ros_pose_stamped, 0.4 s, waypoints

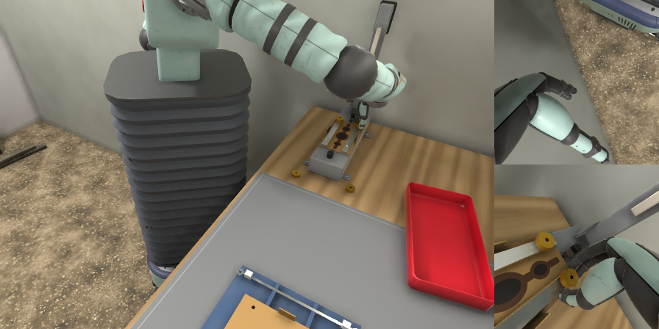R 499 -137 840, 0 -2 -100, 37 93 -2, 27, tips 12 19 104, 20 59 105, 5 59 105. L -102 383 500, -68 30 -67, -70 -1 71, 81, tips 13 10 103, 18 -89 104, 3 -89 105. Base. Camera -3 -906 1366, 15 75 -64, 98 -17 3
right_pose: {position: {x: 0.4990, y: -0.1375, z: 0.8396}, orientation: {x: -0.187, y: -0.982, z: 0.010, w: 0.000}}
right_gripper: {position: 0.0273}
right_thumb: {thumb_x: 0.0122, thumb_y: 0.0190, thumb_z: 0.1038}
right_index: {index_x: 0.0200, index_y: 0.0591, index_z: 0.1052}
right_middle: {middle_x: 0.0052, middle_y: 0.0587, middle_z: 0.1054}
left_pose: {position: {x: -0.1025, y: 0.3827, z: 0.5004}, orientation: {x: 0.604, y: -0.684, z: -0.371, w: 0.171}}
left_gripper: {position: 0.0806}
left_thumb: {thumb_x: 0.0127, thumb_y: 0.0103, thumb_z: 0.1033}
left_index: {index_x: 0.0178, index_y: -0.0890, index_z: 0.1043}
left_middle: {middle_x: 0.0034, middle_y: -0.0895, middle_z: 0.1053}
base: {forward: 0.0000, left: 0.0000, turn_left: 0.000}

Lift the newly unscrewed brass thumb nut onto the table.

right_pose: {position: {x: 0.4964, y: -0.1350, z: 0.8395}, orientation: {x: -0.531, y: -0.847, z: 0.003, w: 0.002}}
right_gripper: {position: 0.0277}
right_thumb: {thumb_x: 0.0124, thumb_y: 0.0185, thumb_z: 0.1035}
right_index: {index_x: 0.0200, index_y: 0.0591, index_z: 0.1051}
right_middle: {middle_x: 0.0051, middle_y: 0.0597, middle_z: 0.1054}
left_pose: {position: {x: -0.1022, y: 0.3829, z: 0.5002}, orientation: {x: 0.604, y: -0.684, z: -0.371, w: 0.171}}
base: {forward: 0.0001, left: 0.0000, turn_left: 0.000}
